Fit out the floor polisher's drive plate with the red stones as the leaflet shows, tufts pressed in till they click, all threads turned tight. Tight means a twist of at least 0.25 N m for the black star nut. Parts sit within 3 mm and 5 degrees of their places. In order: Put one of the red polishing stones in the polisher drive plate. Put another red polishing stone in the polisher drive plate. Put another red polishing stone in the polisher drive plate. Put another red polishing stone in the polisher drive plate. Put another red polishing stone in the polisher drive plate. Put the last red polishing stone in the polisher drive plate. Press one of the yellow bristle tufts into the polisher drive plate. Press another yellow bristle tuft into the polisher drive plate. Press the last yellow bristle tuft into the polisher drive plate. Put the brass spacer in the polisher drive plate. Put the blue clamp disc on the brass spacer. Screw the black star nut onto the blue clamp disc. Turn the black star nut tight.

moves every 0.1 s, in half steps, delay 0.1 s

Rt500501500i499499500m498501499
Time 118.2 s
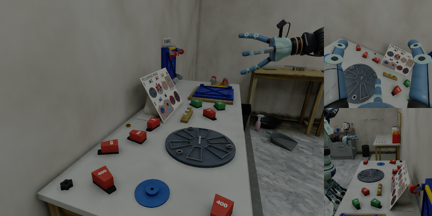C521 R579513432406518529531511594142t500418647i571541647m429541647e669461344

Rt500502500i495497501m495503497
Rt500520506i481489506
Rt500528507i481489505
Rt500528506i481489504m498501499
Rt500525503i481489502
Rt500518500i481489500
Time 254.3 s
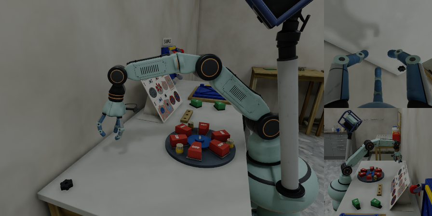C521 R446594424482598493483489402052t500466647i530517647m471517647e544529437

R454500491503478508500
R470500494501486504500
R482500498501492502500
R491500499501496502500
hold
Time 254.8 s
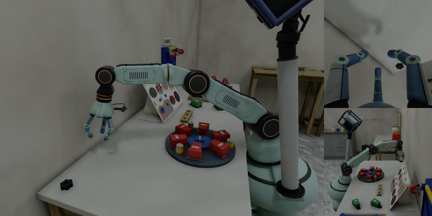C521 R435594422479598492501492400052t500466647i530517647m471517647e534542435

hold
hold
B500503500
B500508500
B500514500
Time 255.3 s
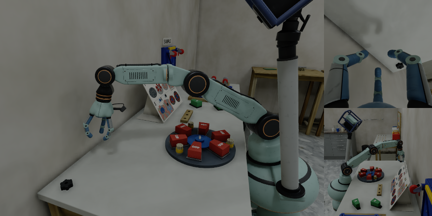C521 R435593422479597492502492400052t500466647i530517647m471517647e534542434

B501519500
B501524500
B501528500
B501531500
B501533500
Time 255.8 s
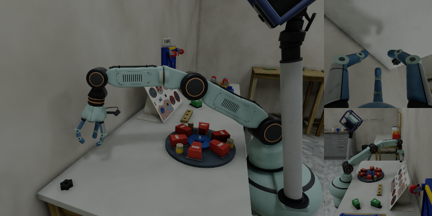C521 R430593410479597492502492400052t500466647i530517647m471517647e530542424

B501535500
B501536500
B501536500
B501535500
B501532500
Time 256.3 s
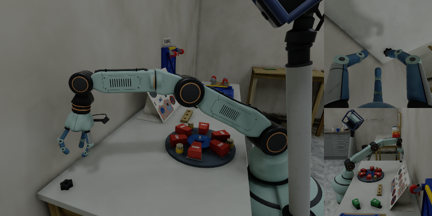C521 R423593392479597492502492400052t500466647i530517647m471517647e523542406

B500529500
B500525500
B501521500
B501516500
B500511500
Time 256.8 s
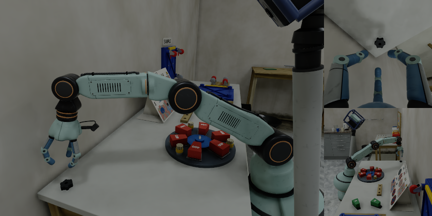C521 R418594378479597492502492400052t500466647i530517647m471517647e518542392

hold
hold
hold
hold
hold
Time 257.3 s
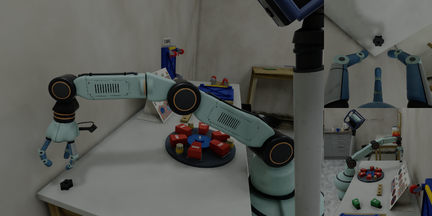C521 R418593377479597492502492400052t500466647i530517647m471517647e517542389

R500514500501500497500
R498532501500500496500
R496558500501500491500
R496570500500500489500
R496564500500500489500
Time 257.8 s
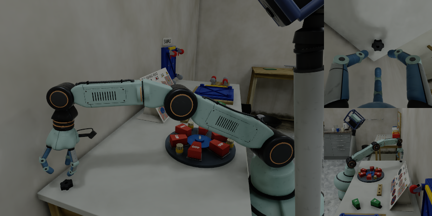C521 R417603377484598492502493400052t500466647i530517647m471517647e514547389

R498542501502500493500
R498520501
hold
R500500500
hold
hold
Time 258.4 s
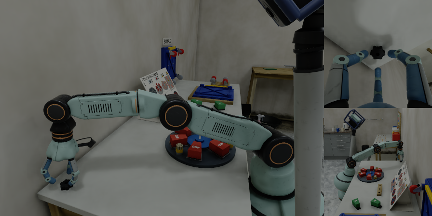C521 R417610377488599493501493400052t500466647i530517647m471517647e511555388

hold
R500504500498502501500
R498512501497502503500
R498522501
R500528500
R500524500
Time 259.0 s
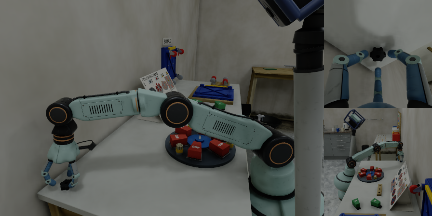C521 R417614377486599492500492400052t500466647i530517647m471517647e512553389

R500514500
R500508500
hold
hold
R514502510505500492500t500512500i490494500m510494500
R531502520509500484500
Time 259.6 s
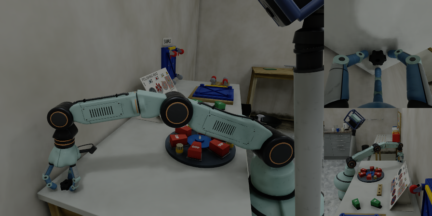C521 R417616377486599492500492400052t500466647i530517647m471517647e512553389

R538502522510500481500t500512500i489494500m511494500
R535502521511500483500t500504499i494497498m506497498
R522502513t500509496i488493494m512493494
Rt500514493i482489490m518489490
Rt500515493
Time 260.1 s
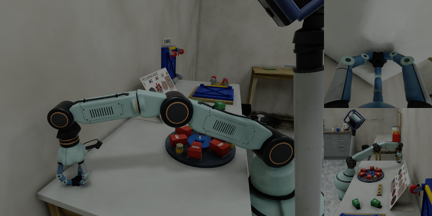C521 R425617382499600500500500400030t500477647i520511646m480512646e512552389

R500498500t500511495i486492493m514491493
R503488501t500510496i487493494m513492494
R506472504
R514448514499498498500
R527430526499496498500
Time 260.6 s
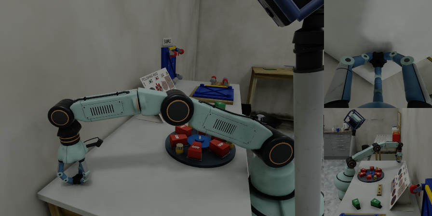C521 R426614383499600500500500400029t500478646i519511646m480512646e512551390

R540428539500496500500
R553436546500494500500t500511495i486493493m514491493
R563460549500492500500t500513494i484491492m516490492
R569480553502492499500t500514494i482490491m517489491
R575492553501492497500t500515493i482490490m518488490
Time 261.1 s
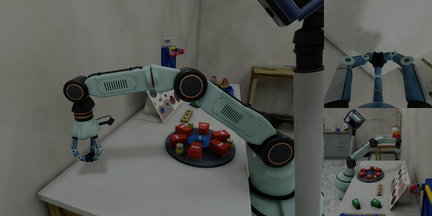C521 R437598393499600500505500400028t500478646i519511646m480512646e524531396

R582496555499490498500
R590498554499490498500
R595498550500490500500
R596498547502490499500
R600498546501490497500
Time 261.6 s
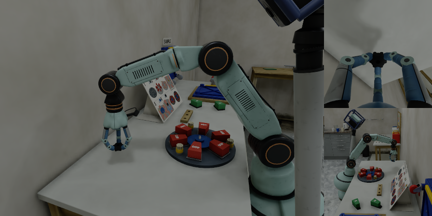C521 R460597408499600500514500401028t500478646i519511646m480511646e544513402

R601498542499490498500
R603498541499490498500
R604498540501490497500
R603500536501490497500
R603500536501488497500
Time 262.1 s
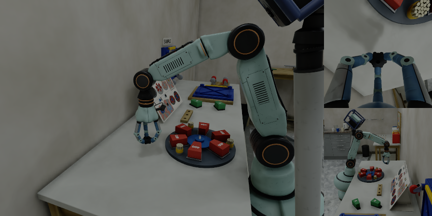C521 R488597420499600500523500403028t500478646i519511646m480511646e567501402

R603498536501488497500
R603498536499490498500
R603498536499490498500
R604498538501490497500
R604498538501490497500
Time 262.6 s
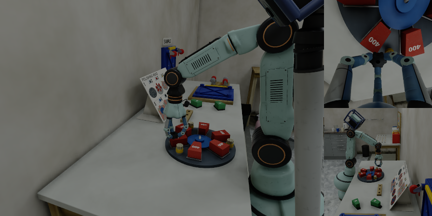C521 R517597430499600499533500406028t500478646i519511646m480511646e587496395

R600498540501490497500
R591500539501490497500
R572508533501492497500i483489491m519489490
R552514525
R529520515501498497500
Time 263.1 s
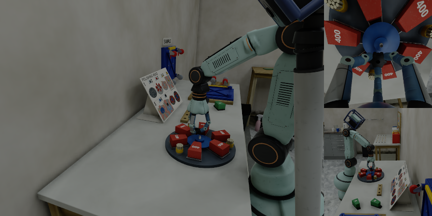C521 R542598440499600500542500409028t500478646i519511646m480511646e594496383

R511522507
R503516501t500513494i486491493m516491492
R498506501500500500500t500510496i489493495m513492494
R498500501
hold
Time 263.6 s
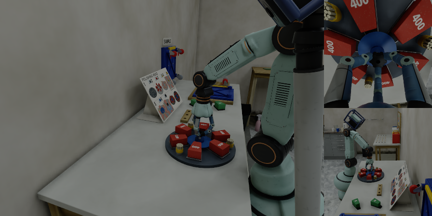C521 R546602442500600500542500409028t500478646i519511646m480512646e593496383

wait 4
R501500502
hold
hold
hold
R499502503
R500506504
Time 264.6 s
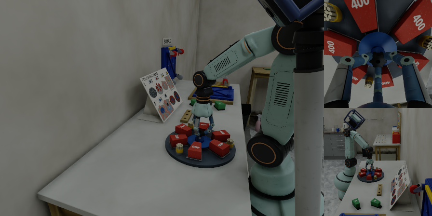C521 R546602442500600500542500409029t500478646i519511646m480512646e592496384

R500510504
R501510502
R500510500
R500510500
R500514500t500511495i488493494m512491494
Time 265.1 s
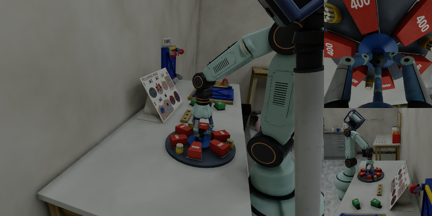C521 R546604443500600500542500409029t500478646i519511646m480512646e591496385

R500512500
Ri487492494m513491494
R500500500t500513494i485491492m515489492
Ri484490492m516489492
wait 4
R500500500500544500500t500510495i488493494m512491494
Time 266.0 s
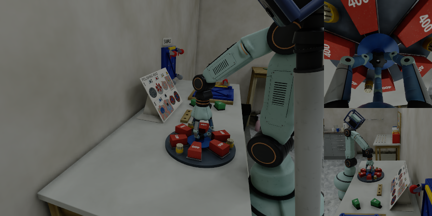C521 R546606443500600500542500409028t500479646i519511646m480511646e590496386

R500500500500588500500
R500500500502602499500t500511495i486493494
R500500500502604499500t500513494i484492492m514489492
R500500500500604500500t500515493i482491491m516488491
R499500503500604500500i481490490m517487491
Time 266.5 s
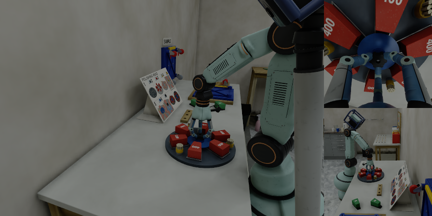C521 R546606443500600500473500404028t500478646i520510646m480511646e591496385

R499500503500604500500m517488491
R498500501502604499500
R500500500502602499500
R501500502500604500500
R499500503500604500500
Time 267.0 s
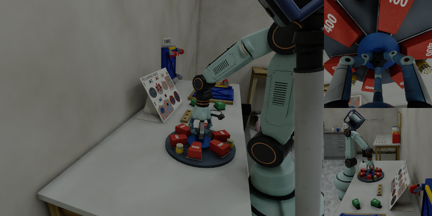C521 R546606443500600501405500469028t500478646i520510646m481511645e591496385

R499500503500604500500i480492490m516487491
R499500503500604500500
R499500503502604499500
R501500502502606499500
R501498502500604500500
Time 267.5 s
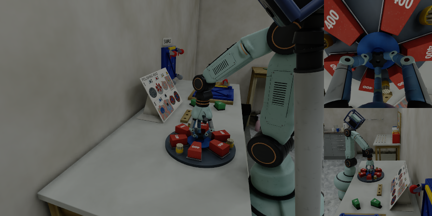C521 R546606443500600500421500562028t500478646i520510646m481511645e590496386

R501498502500602500500
R501500502502604499500
R501500502502604499500
R501498502500604500500
R501498502500606500500
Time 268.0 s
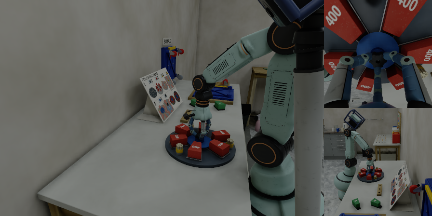C521 R546606443500600500507500600028t500478646i520510646m481510645e590496386

R501498502502604499500
R501498502502604499500
R501498502502604499500
R501498502502604499500
R500498500502604499500
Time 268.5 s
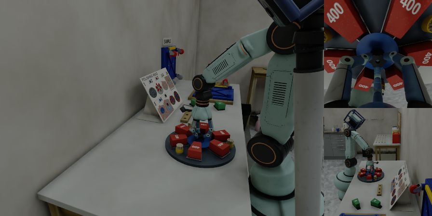C521 R546606443500600500587500549028t500478646i519510646m480510646e590496386

R500498500501604502500
R500498500501604502500
R500498500502604499500
R500498500501598497500
R500498500500560500500
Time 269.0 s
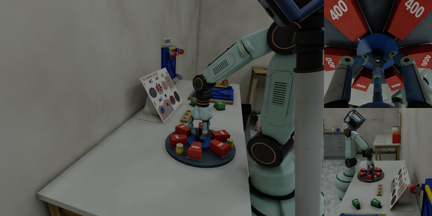C521 R546606443500600500589500454028t500478646i519511646m480510646e590496386

R500498500500520500500
hold
Rt500516493i482491491m518489491
Rt500512495i486493494m514492494
R498498501500498500500t500504498i495498498m505497498
R500498500500496500500t500499500i501500500m499500500
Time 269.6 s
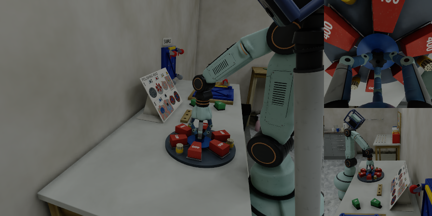C521 R546606443500600500574500432028t500478646i519511646m480510646e590496386

Rt500496500i502501500m497501500
R500500500500492500500t500495500i504502500m496502500
R500500500500454500500t500491500i508504500m493504500
R500500500500416500500t500493501
R500500500500398500500m497503500
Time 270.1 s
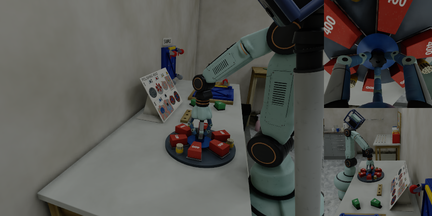C521 R546606443500600500584500446039t500472646i523514646m475513646e590496386

R500500500500394500500i502501500m499502500
R500500500498394501500
R500500500498394501500
R500500500498394501500
R500500500500394500500
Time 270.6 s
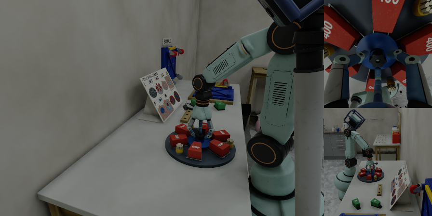C521 R546606443500600500592500540049t500467647i528516646m472516646e590496386

R500500500500394500500
R500500500498394501500
R500500500498394501500
R500500500498394501500
R500500500500394500500
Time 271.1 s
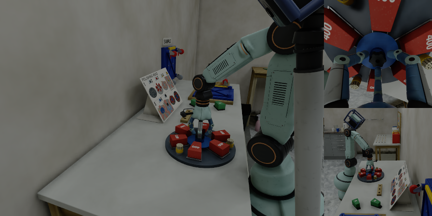C521 R546606443500600500515500599049t500467647i528516646m472516646e590496386

R501500502500392500500
R500500500498392501500
R500500500498394501500
R500500500500394500500
R500500500500392500500
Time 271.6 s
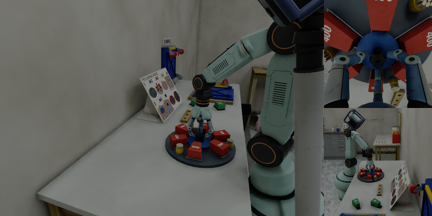C521 R546606443500600500425500566049t500467647i528516646m472516646e590496386

R500500500500392500500
R500500500500394500500
R500500500500394500500
R500500500500394500500
R500500500499392498500
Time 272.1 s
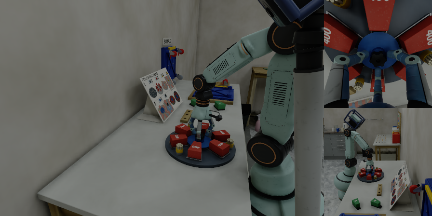C521 R546606443500600500404500472049t500467647i528516646m472516646e590496386

R500500500499392498500
R500500500498394501500
R500500500498402501500
R500500500500440500500
R500500500500480500500
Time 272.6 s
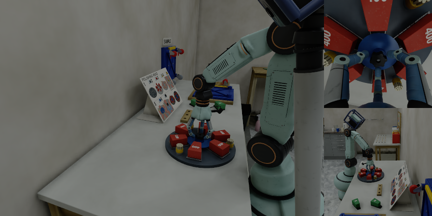C521 R546606443500600500472500404049t500467647i528516646m472516646e590496386

hold
hold
R500502500500502500500t500506500i495497500m505497500
R500504500500504500500t500512500i490494500m510494500
Rt500512500i490494500m510494500
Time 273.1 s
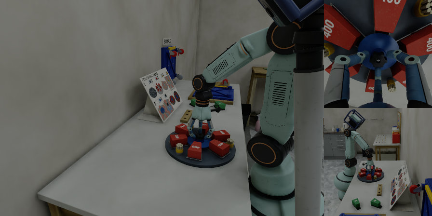C521 R546606443500600500479500402044t500470647i526515647m474515647e590496386

R500500500500508500500t500503499i496498499m504498499
R500500500500546500500t500508496i489494495m511494495
R500500500502586499500t500515492i480489489m519489489
R500500500502602499500t500519491i476488486m523485486
R500498500500606500500i477488487
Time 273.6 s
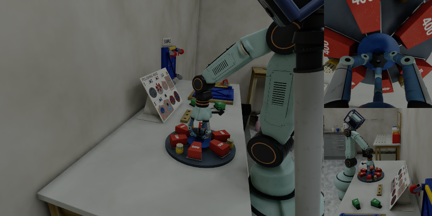C521 R546607443500600500440500420029t500478646i520511646m481512646e590496386

R500498500500608500500t500517492m521486487
R498498501502608499500
R498498501502606499500
R500498500500606500500
R501498502501608502500
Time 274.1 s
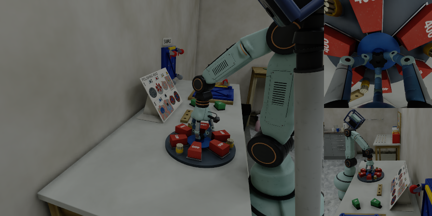C521 R546607443501600500400501508028t500478646i520510646m481512646e590496386

R499498503502606499500
R498496501502606499500i477490488m520485488
R499496503502606499500
R499498503502608499500
R499498503500606500500
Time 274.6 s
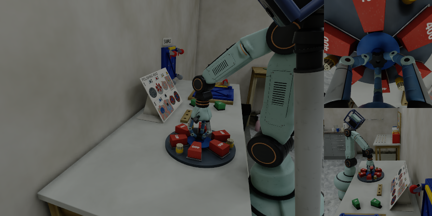C521 R546607443501600500454500589028t500478646i520510646m481511646e590496386

R501496502501606502500
R501496502502608499500
R501498502502606499500
R501498502502606499500
R501496502502608499500
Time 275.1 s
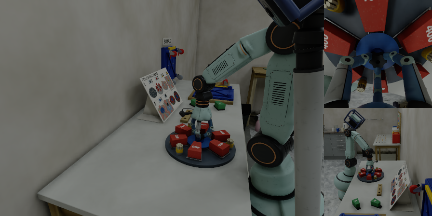C521 R546607443500600500550500586028t500478646i519510645m480510646e590496386

R501496502502606499500
R501496502502606499500
R500496500502608499500
R500496500502606499500
R500496500500606500500
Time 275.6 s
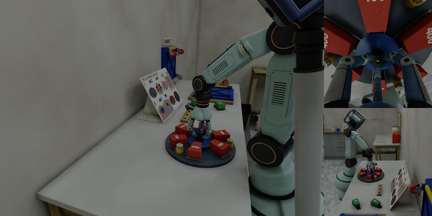C521 R546607443500600500600500503028t500478646i519511646m480510646e590496386

R500496500500606500500
R501496502502598499500
R500496500502562499500i479489488m522486486
R500496500500522500500
hold
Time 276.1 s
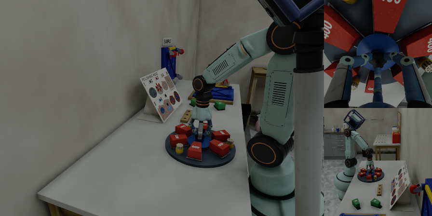C521 R546607443500600500574500432028t500478646i519511646m480511646e590496386

hold
R500496500500496500500t500509496i489494495m512492494
R500496500500494500500t500499500i499500500m501500500
Rt500498500i502501500m498501500
R500498500500492500500t500496500i503502500m497502500
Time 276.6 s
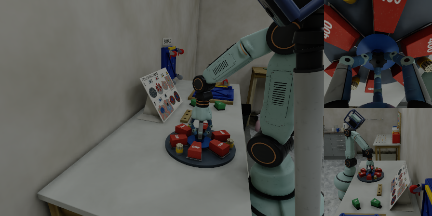C521 R546607443500600500575500434031t500477646i520512646m479511647e590496386

R500498500500456500500t500492500i507504500m493504500
R500500500500416500500t500492500i508504500m493505500
R500500500500398500500i506503500m496503500
R500500500500394500500
R500500500498394501500t500499501
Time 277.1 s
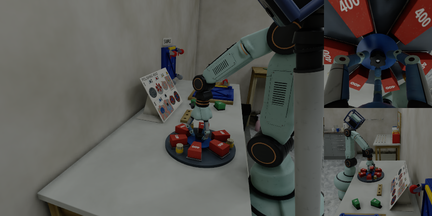C521 R546606443500600500599500490048t500468646i528516646m472516647e590496386

R500502500497392499500
R500500500500394500500
R500500500500394500500
R502500499498394501500
R500500500498392501500
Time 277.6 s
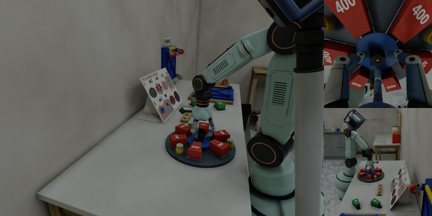C521 R546607443500600500561500579049t500467647i528516646m472516647e590496386

R500500500500394500500
R500500500500394500500
R500500500498394501500
R500500500498394501500
R500500500500394500500
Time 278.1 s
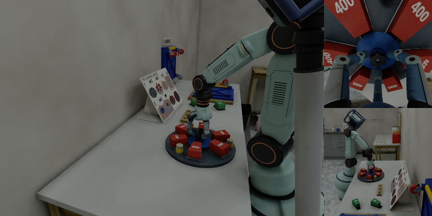C521 R546607443500600500466500594049t500467647i528516646m472516647e590496386

R500500500500394500500
R500500500500394500500
R500500500500392500500
R500500500497392499500
R500500500497394499500
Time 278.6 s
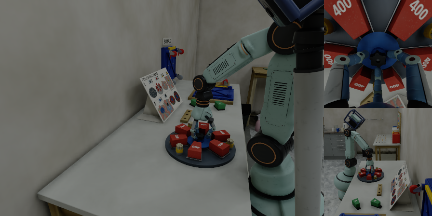C521 R546607443500600500402500521049t500467647i528516646m472516647e590496386

R500500500500394500500
R500500500500394500500
R500500500500396500500
R500500500498394501500
R500500500498394501500
